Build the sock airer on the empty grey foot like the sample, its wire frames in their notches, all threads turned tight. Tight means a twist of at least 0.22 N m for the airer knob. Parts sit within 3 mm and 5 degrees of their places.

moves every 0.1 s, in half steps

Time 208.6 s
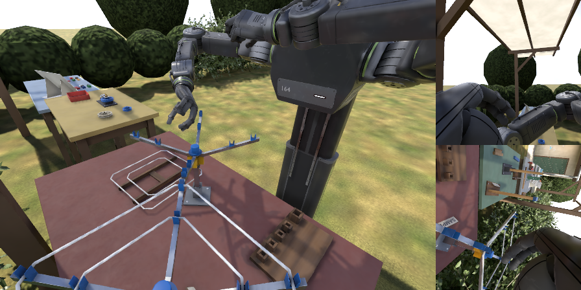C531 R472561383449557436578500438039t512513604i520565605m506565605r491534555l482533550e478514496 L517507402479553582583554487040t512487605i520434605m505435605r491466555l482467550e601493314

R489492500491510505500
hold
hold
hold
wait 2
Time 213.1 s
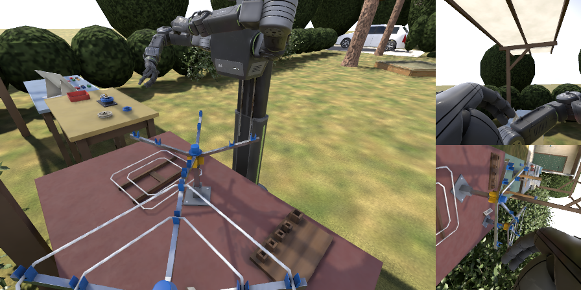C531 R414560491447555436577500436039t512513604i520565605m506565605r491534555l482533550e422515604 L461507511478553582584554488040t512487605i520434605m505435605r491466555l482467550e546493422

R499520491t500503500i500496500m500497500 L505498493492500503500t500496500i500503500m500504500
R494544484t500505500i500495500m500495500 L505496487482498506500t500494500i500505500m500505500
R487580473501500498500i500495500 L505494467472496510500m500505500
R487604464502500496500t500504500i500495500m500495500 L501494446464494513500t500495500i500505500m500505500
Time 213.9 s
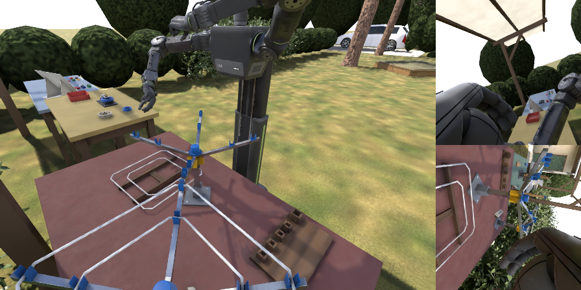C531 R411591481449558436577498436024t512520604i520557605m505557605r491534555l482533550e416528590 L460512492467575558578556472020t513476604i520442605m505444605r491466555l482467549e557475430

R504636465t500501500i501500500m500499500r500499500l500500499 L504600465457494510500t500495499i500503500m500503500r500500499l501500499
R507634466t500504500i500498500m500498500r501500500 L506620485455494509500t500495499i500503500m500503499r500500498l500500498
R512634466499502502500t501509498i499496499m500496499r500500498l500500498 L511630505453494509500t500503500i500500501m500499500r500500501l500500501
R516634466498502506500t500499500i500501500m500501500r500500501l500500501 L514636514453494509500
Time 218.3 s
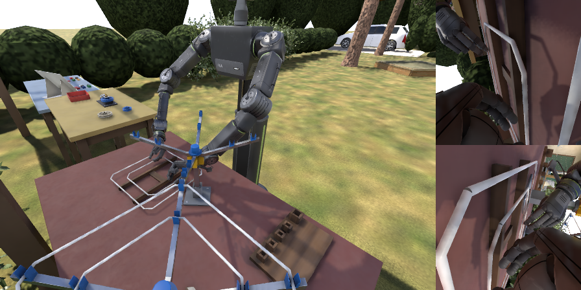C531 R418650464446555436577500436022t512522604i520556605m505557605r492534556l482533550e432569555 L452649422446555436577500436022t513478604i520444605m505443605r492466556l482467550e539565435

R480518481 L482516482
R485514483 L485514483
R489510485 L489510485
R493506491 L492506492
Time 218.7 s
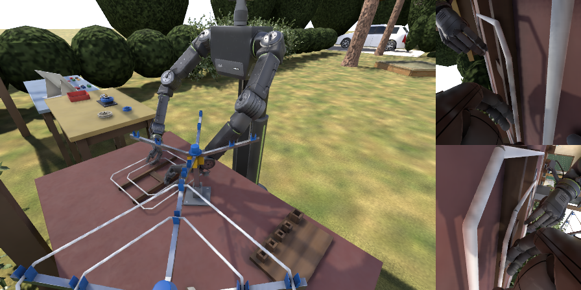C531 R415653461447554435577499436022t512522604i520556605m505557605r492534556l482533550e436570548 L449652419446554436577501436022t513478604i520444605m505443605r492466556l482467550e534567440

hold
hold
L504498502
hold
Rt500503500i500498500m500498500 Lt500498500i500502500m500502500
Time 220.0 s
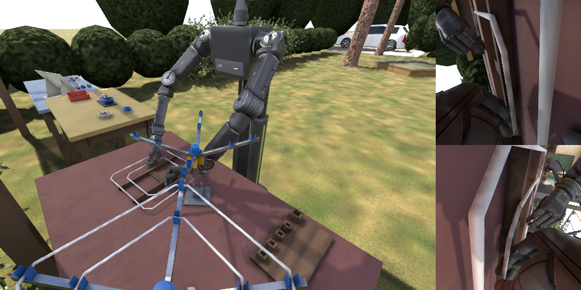C531 R414653460447554435577500436002t513532604i520545606m505547605r492534556l482533550e437570546 L448653418446554436577500436004t513470604i520454605m505453605r492466556l482467550e533567440

Rt500504500i500496500m500496500 Lt500497500i500505500m500505500
Rt500504500m500495500 Lt500497500i500501500m500504500
Rt500502500i499497499m500499500 Lt500496500
Rt501506498i498495498m500498499r500500499l500500499 Lt499500500i499502499m500501499
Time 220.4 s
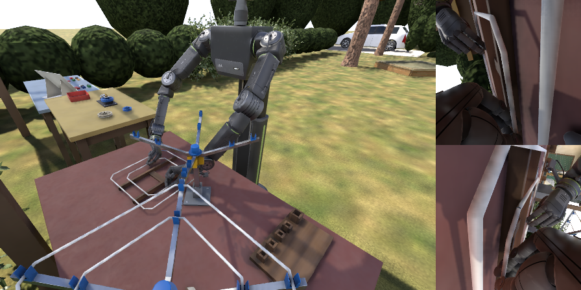C531 R414653460447554435577500436000t512532605i521544606m506545606r492534556l482533550e437570546 L448653418446554436577500436000t513468605i520454606m506456606r492466556l482467550e533567441

Rt501511495i498493497m499497497r500500497l500500498 Lt500496498i499506498m500503498r500500499l500500499
Rl501500498 Lt500493497i498508498m499505497r500500497l500500498
Rt501511496i498493498m499494498l501500498 Li499506498l501500498
R501496503m500494498r500500498l501500498 L502496501t501493498l501500498
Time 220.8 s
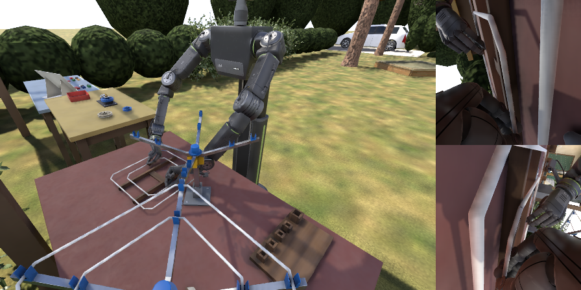C531 R414653460447554435577500436000t512534604i521543606m505545605r492534553l483533548e437570546 L448653418446554436577500436000t512468604i520457606m505457605r492466553l482467548e533567441

R501486503r500500498 L502486501t502493498r500500498l501500498
R501472503r500500498l500500498 L502472501r500500498
R501454503t502513495i498493497r500500498l500500498 L502456501i498506498r500500498l500500498
R504444502r500500498 L501444503t501493498i498507498r500500498l500500498
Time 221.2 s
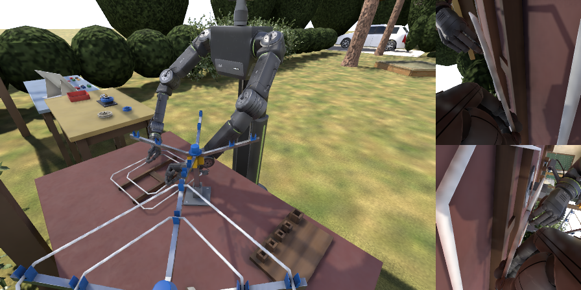C531 R414649460446554436577500436000t512533604i520542605m505545605r492534550l483533545e434568549 L448648418446554436577500436000t513466604i521456606m505459604r492466551l482467546e535565437

R504444502500500500500r500500498l500500498 L501444503t501495498i498506498r500500498
R504452502m499494497r499501498 L501450503t501494498i498507497r500500498l500500498
R502468501i499496499l500501499 L501466503i498506498r500499498
R502482501 Lt501497499i499503499m501500500l500499499
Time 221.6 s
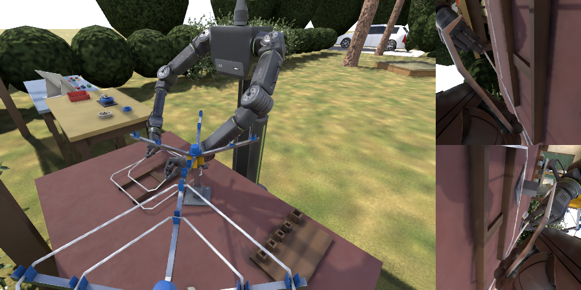C531 R414641460446555436577500436000t513535604i520542605m504542604r491534548l482534544e429565555 L448641418446554435577500436000t512467604i520458606m505460604r492466549l482467544e539560432

Li499502499
Rt501510497i498493498m501501501r500501499l500501499 Lr500499500
Rt501508498i498494498m501504502 Lt502496499r500499501l500500501
Rr500501499 Lt501495498i499503499m499501500
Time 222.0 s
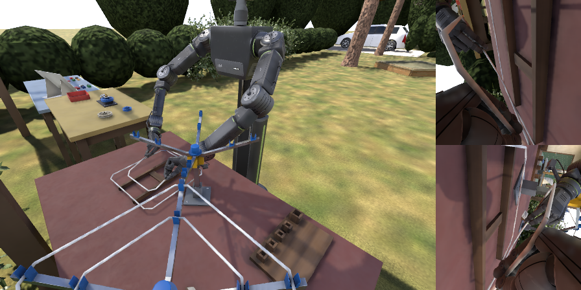C531 R414641460446555436577500436000t513535604i521542606m505541603r491535548l482535543e429564556 L448641418446554436577500436000t512468604i520458605m506460604r492465549l482466544e540560431

Re504506500 Lt501493498i499504499r500499500l500499500
Rr500501500e510516506
Re514522512 Lm500501499r499499498l500499499
Re516524513 Lt502496499i499502499m500499500r499500499
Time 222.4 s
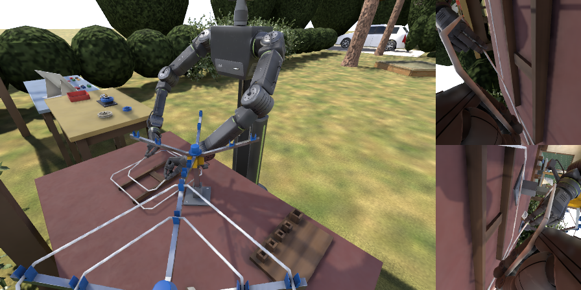C531 R414641460446555436577500436000t513535605i521542606m505541603r492536547l482535543e430567557 L448641418446554436577500436000t511467604i520458605m505461603r492464548l482465544e540560431

Re515522511
Rt500510496e516520509 Li499502499m500499501r500501501l501501501
R503500503t500512495i497493497m500502501 L503498503t502494498i499503499m500501500
R508496512e510514517 L508496512t502495498
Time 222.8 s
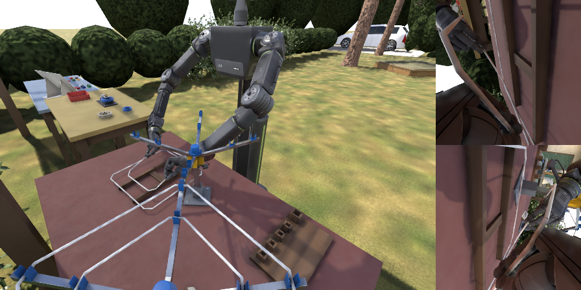C531 R414641460446555436577500436000t512535604i521542605m505541604r492536547l482535543e432570560 L449641418446554436577500436000t512467604i520458605m505460604r491465549l482466545e540560431

R514492523t501512495m500501501r500500499e504510532 L513492525t501496499i500502499m501500500
R525486543e500506556 L523486544t502495499i500503499e514488486
R533482561e497502575 L530480564t502494498i499503499e518482484
R543474585498500499500e502498600 L540472586t502492497i499504498m500501499r500499499l500499499e521478481
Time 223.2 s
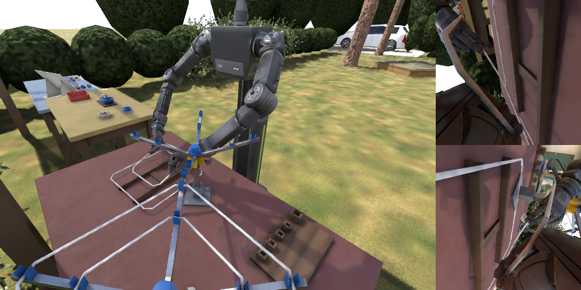C531 R418639468446555436577500436000t512535604i520542605m505541604r492536547l482535543e433571568 L452638426446554436577500436000t512468604i520458605m506460604r491465549l482466545e542558429

R548470604496500498500e509496619 L547464606498500499500t502491497e520478482
R549466616494500498500 L549456618496500498500t502490497i499505498m499502499r500499498e515480485
R547464621493500497500 L546452623493500495500t502489496l500500499e504484491
R541462621491500496500 L537446624492502494500e491488496
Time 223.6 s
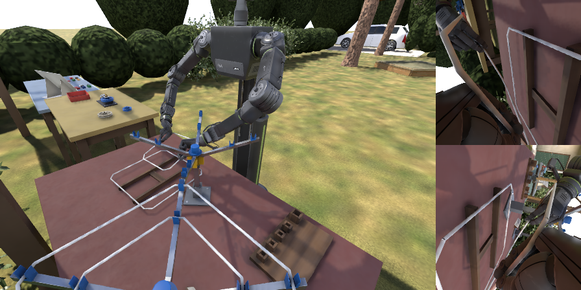C531 R426633487447554435576497435000t512535604i520541605m505541604r492536547l482535543e436570590 L461631445447553434577498436000t512467604i520459605m505461603r491464547l482465543e545555426

R534458620491500496500 L529440623492502494500m500502499e478490500
R524450614490500494500 L517426615490502494500i498505498e466488503
R515440606488500493500 L508416607490502494500e455482505
R502428583486502492500 L495402585488504493500e446468504
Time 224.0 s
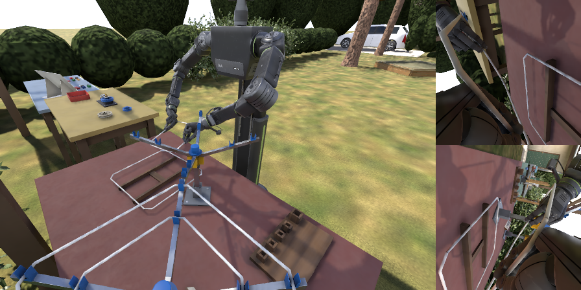C531 R430625506448552432575490435000t512535604i520541605m505541604r492536547l482535543e441563610 L464619464448551432576491436000t512467604i520460605m505462603r491464547l482465543e541553427

R493418558488502493500 L484392560488504493500e447452497
R486406522490504494500 L477382523490504494500e463432485
R482396490493504495500 L473378491494504493500e481416477
R487390458 L477380456497504497500e510400465
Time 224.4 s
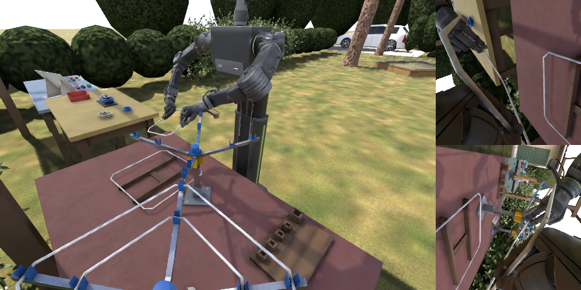C531 R427609510449550431574484434000t512535604i520541605m505541604r492536547l482535543e441553618 L460600467449550430574484435000t512467604i520460605m505462603r491464547l482465543e534543425

R493386434498504499500 L485384433501504498500e538392460
R503390419502504501500 L494394415504504502500e564398461
R512394410504504502500 L502402406506504502500
R521402403506504502500 L512412397507504505500m500501500
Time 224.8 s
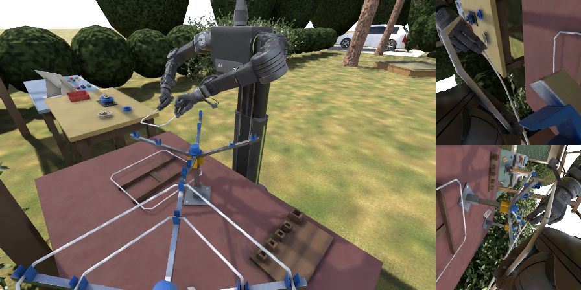C531 R426591496447551433572485432000t512535604i520541605m505541604r492536547l482535543e433547613 L459582453447551432572485433000t512467604i520460605m505462603r491464547l482465543e543525418

R527408399507502503500m500503501 L521420392508504506500
R537416394507502505500 L530432387508504506500
R545422391508502506500 L537440385510504506500i498504498
R555432389508502506500 L546450383510504506500e612460507
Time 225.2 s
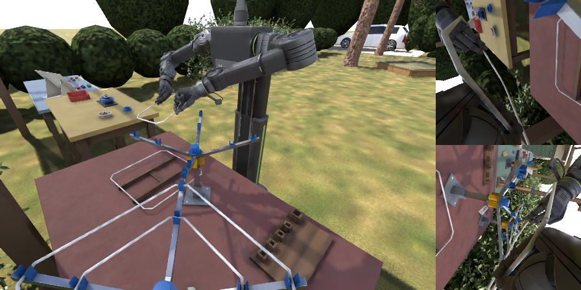C531 R432577478444553437570491430000t512535604i520541605m505541604r492536547l482535543e425550597 L463571434444553436571491430000t512467604i520460605m505462603r491464547l482465543e563515416

R562440387508502506500 L555458384510504506500e605462513
R573452387507502505500e501554342 L564468383508504506500
R577462387507502505500e515550338 L570478384507502505500
R585478390507502505500e530548339 L575492386506502507500
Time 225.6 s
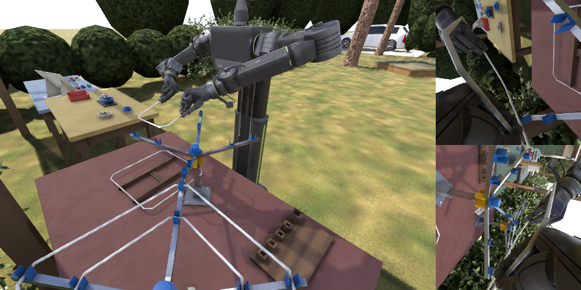C531 R443569459441554440570496428000t512535604i520541605m505542604r492536547l482535543e424559572 L473567414441554440570496428000t512467604i519460605m505463603r491464547l482465543e580510418

R588490392505502504500e540538346 L579502388504502506500
R591506395503502503500 L583514394505502504500
R592518399501502503500 L585524399503502503500
R584528412501502503500 L580530412e538520513
